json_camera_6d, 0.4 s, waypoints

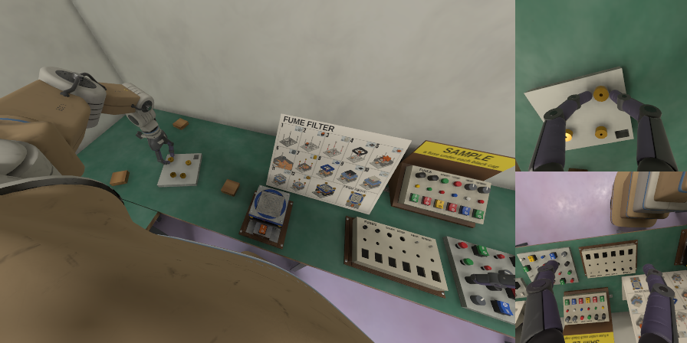R 441 208 266, 0 57 82, -88 -39 27, 126, tips 0 -74 146, 0 74 147. L -403 -63 788, 0 57 82, 17 -81 56, 26, tips 0 21 146, 0 -21 147. Base. Head 28 55. Camera 650, 0 -57 -82
{"right": {"position": [0.441, 0.208, 0.266], "rotation": [-0.470, 0.725, -0.503, -0.882, -0.387, 0.267], "gripper": 0.126, "thumb": [0.000, -0.074, 0.146], "index": [0.000, 0.074, 0.147]}, "left": {"position": [-0.403, -0.063, 0.788], "rotation": [-0.985, -0.141, 0.097, 0.171, -0.807, 0.565], "gripper": 0.026, "thumb": [0.000, 0.021, 0.146], "index": [0.000, -0.021, 0.147]}, "base": [0.000, 0.000, 0.000], "head": [0.490, 0.959]}

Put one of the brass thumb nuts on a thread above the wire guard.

{"right": {"position": [0.441, 0.208, 0.266], "rotation": [-0.470, 0.724, -0.505, -0.882, -0.385, 0.271], "gripper": 0.126, "thumb": [0.000, -0.074, 0.146], "index": [0.000, 0.074, 0.147]}, "left": {"position": [-0.403, -0.061, 0.790], "rotation": [-0.985, -0.141, 0.096, 0.171, -0.809, 0.563], "gripper": 0.005, "thumb": [0.000, 0.016, 0.146], "index": [0.000, -0.017, 0.146]}, "base": [0.000, 0.000, 0.001], "head": [0.490, 0.959]}
